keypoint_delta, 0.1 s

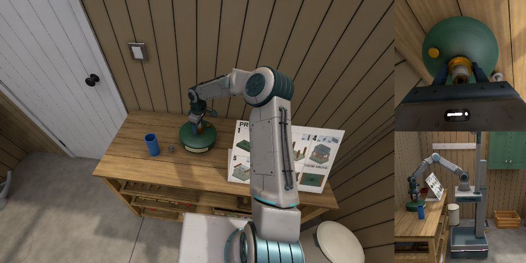R 3 656 604, 0 100 0, -43 0 -90, 57. Base. Head 6 49. Camera 1552, 0 75 66, 100 0 0

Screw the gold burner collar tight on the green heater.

R500499498523500469480500532 B500500500 E500500
